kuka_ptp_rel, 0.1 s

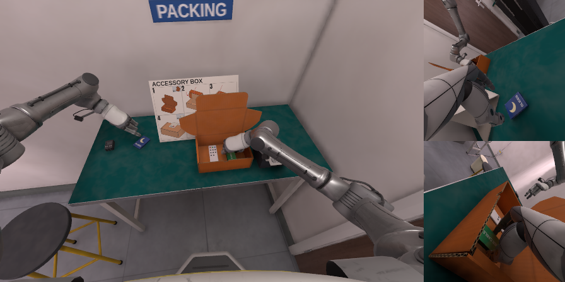R joints 27 36 -40 106 61 -59 -55, 602 -114 19, 37 6 -93, -8 100 3, 25, tips 14 20 134, 16 74 136, 7 47 73, -11 44 65. L joints 59 54 -59 61 124 -80 -122, 688 341 101, 27 -22 -94, 56 82 -3, 41, tips 12 -11 134, 16 -90 136, 7 -47 80, -11 -43 71. Torso joints 800. Base. Head -3 50. Camera 133 -3 674, 64 -3 -77, -5 -100 0

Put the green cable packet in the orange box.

R: PTP_REL {A1 -0.01, A2 0.03, A3 0.02, A4 0.09, A5 -0.01, A6 -0.03, A7 0.05}
R: GRIP(25.0)
R: SET_thumb({thumb_x 0.0, thumb_y -2.0, thumb_z 0.0})
R: SET_index({index_x 0.0, index_y 2.1, index_z 0.1})
L: PTP_REL {A1 0.01, A2 -1.44, A3 -1.20, A4 -2.36, A5 0.38, A6 0.56, A7 -1.72}
